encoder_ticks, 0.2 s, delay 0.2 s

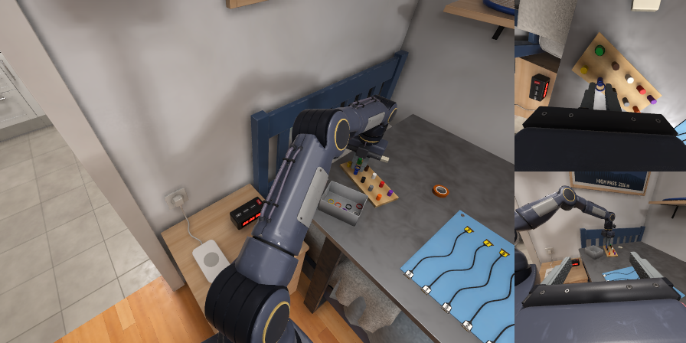R joints 15 16 -2 125 74 74 27, 418 -92 260, 24 97 -7, 96 -23 14, 110. L joints 25 55 5 44 -24 73 12, 624 466 54, 0 0 -100, 49 -87 0, 18. Torso joints 520. Camera 41 72 698, 31 61 -73, 88 -47 -2
2214,2235,2022,3465,2892,2887,2354,110,2331,2677,2108,2547,1780,2881,2187,18,520

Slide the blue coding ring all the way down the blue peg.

2214,2235,2022,3465,2893,2887,2354,110,2334,2686,2107,2550,1780,2869,2188,12,520
